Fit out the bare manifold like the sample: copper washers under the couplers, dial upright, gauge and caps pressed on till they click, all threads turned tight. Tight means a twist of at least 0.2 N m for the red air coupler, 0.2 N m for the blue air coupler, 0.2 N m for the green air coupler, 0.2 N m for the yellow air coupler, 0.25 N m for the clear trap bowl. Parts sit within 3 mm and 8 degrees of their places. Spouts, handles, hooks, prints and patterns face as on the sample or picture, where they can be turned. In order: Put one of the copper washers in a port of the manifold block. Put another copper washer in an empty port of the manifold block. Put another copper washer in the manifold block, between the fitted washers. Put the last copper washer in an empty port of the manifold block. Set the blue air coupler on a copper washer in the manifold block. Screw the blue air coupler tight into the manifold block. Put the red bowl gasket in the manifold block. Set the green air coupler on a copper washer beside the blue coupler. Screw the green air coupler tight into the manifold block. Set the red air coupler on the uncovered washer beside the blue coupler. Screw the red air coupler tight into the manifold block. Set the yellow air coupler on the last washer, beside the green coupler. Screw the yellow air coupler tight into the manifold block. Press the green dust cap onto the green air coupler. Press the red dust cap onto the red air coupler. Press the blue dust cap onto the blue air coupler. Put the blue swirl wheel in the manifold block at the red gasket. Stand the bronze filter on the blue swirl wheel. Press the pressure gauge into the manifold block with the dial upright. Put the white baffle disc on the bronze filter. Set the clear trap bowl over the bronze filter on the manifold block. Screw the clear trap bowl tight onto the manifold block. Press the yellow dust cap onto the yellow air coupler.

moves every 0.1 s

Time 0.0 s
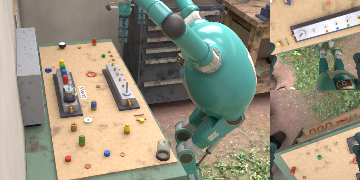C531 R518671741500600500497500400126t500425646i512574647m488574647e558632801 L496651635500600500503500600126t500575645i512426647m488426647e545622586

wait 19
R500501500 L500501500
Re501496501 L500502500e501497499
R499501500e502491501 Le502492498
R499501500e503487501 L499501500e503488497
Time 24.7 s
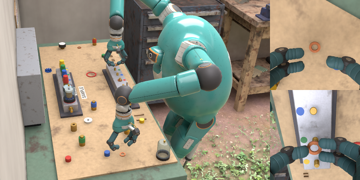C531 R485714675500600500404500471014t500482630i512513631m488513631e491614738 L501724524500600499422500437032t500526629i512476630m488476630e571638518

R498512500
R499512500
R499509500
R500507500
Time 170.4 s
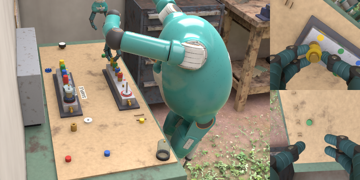C531 R459686739500600500404500472032t500475645i512524646m488524647e522625779 L481711688500600500574500432015t500517645i512483646m488486646e489650614

R500502500500499500500 Lt500469483i500526488m500523489
R502511500500493500500 Lt500488496i500510497m500508497
R504523501500486500500 Lt500501500i500499500m500499500
R507538502500478500500 L501499502t500502500i500498500m500498500
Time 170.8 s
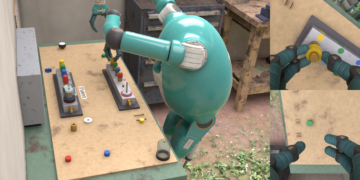C531 R460691738500600500408500462032t500475645i512524646m488524647e522626780 L481711688500600500573500432018t500518645i512482647m488486646e489650614

R509550502500471500500 L501498502t500499500i500501500m500500499
R509554501500468500500 L501489501t500500499i500500499m500500499
R508552501500468500500 L501477499500499500500t500504500i500496500m500494500
R506541500500477500500 L499465489500491500500t500506500i500495500m500492500
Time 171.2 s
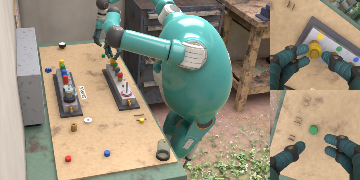C531 R463713739500600500434500425032t500475645i512524646m488524647e521632781 L481706688500600500573500432022t500521645i512481646m488483646e489647614

R504529500500487500500 L497463476500481500500t500504500m500493500
R502514500 L495477459500470500500
R501504500 L493496446500463500500m500499500
R500500499500500500500 L493506440500460499500e502497443
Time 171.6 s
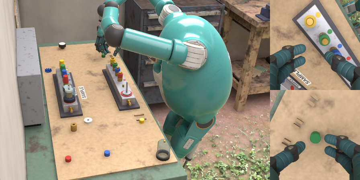C531 R465721739500600500443500418032t500475645i512524646m488524647e519633781 L478696673499600501594501466031t500525645i512477646m488476646e488641598

Re500498499 L493508439500459499500
L492508440500459500500
L492507441499460500500
R500500501500500500500 L493509441499460499500
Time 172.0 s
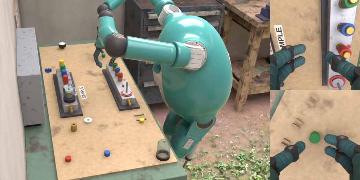C531 R465721739500600500443500418032t500475645i512524646m488524647e519633781 L473699646500600500596500526031t500524645i512477646m488476646e491640573

L493508441500460500500
R500500500 L492508441500460500500
L492508440500459500500
L492508441499459500500e529498462
